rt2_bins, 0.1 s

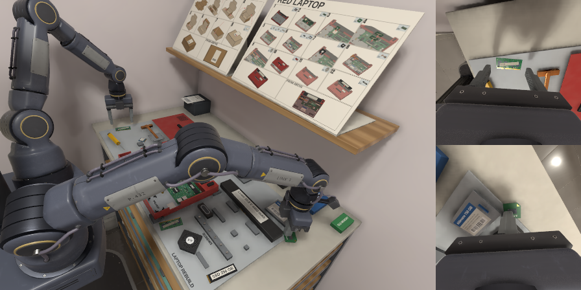R 623 -418 21, 1 0 -100, -60 -80 0, 0. L 388 408 52, 0 0 -100, 98 -21 0, 77. Base. Camera 134 -632 620, 53 64 -55, 81 -58 10

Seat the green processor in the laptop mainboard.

0 128 128 128 128 128 128 255 128 128 128 128 128 128 77 128 128 128
